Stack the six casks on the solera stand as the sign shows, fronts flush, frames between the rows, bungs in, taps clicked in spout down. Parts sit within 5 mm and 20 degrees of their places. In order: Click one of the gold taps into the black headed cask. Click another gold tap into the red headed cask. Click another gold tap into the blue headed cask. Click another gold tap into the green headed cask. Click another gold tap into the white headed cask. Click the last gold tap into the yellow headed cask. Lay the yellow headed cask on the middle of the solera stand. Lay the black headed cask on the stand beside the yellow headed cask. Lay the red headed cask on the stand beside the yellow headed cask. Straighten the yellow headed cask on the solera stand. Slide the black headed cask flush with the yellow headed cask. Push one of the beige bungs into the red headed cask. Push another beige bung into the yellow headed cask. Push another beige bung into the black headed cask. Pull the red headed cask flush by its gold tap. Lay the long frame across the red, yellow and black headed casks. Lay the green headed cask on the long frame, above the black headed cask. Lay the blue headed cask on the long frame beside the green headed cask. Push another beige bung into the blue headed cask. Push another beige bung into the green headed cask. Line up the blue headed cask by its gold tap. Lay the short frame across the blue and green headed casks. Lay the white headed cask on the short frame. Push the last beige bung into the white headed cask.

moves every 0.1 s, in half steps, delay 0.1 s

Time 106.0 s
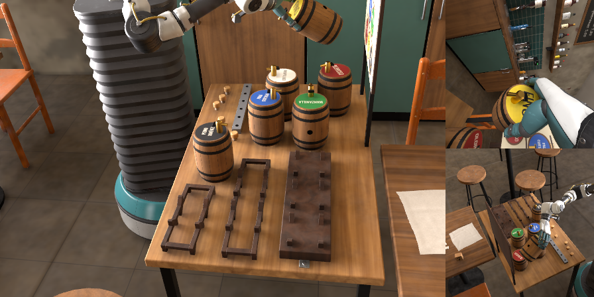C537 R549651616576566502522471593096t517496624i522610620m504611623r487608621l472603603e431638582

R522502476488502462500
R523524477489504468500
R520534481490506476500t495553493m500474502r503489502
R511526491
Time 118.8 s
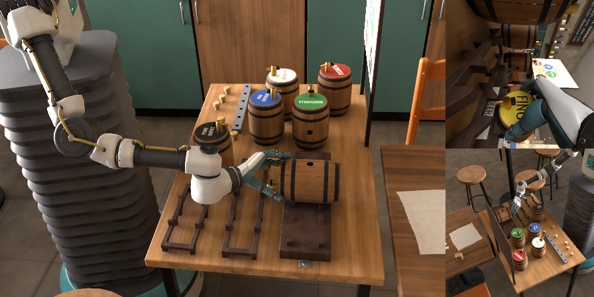C537 R520708488585552498519472594095t514493625i520603625m504604626r488603623l472597606e404655480

R489492505t501515502i500495501l500501500
Rt501515502i500496502m500490501r500497500
Ri500495502l500499500
Rt498514502l500501500
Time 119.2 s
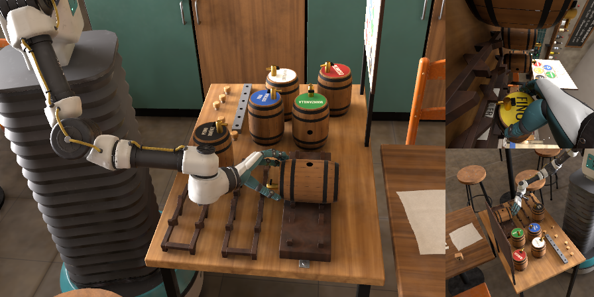C537 R519707488586552498519472594090t516496625i521600626m504602625r488602623l472598606e402655479

hold
R500498500501500502500t499507501i500498500m500495500
Rt500501500i500501500m500501500r500501500l500499500
Rt500498500i500503499m500502500r500503500l500501500
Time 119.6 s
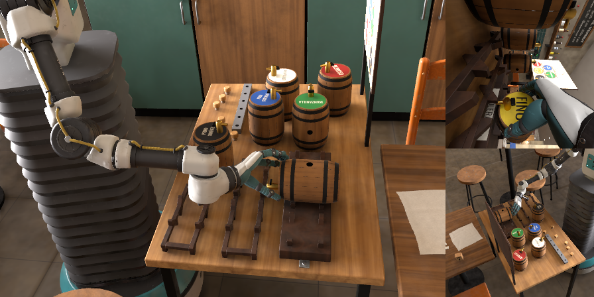C537 R519707488585552499519472594091t517496625i521600626m504602625r488601623l472598605e402655479

Rt500496499i500504499m500504500r500505499l500503499
Rt499491497i500510495m500510496r500511495l500510494
Rt497483492i500514492m500515492r500511494l501510493
Ri500512493m500510494r500510494l501509494
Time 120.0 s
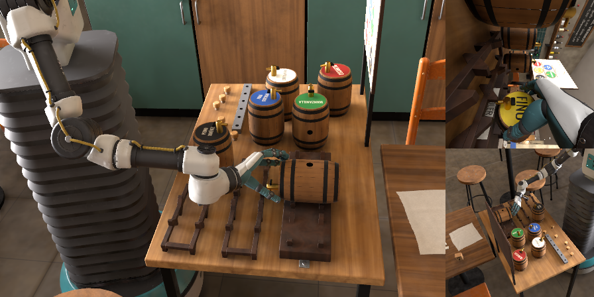C537 R519707488585552498519472594096t516486622i521610623m504613622r488612619l473604602e403655479

Rt499491495i500507495r500506497l500507495
Rr500503498
Rt501499499l499504497
R499496503l499504497
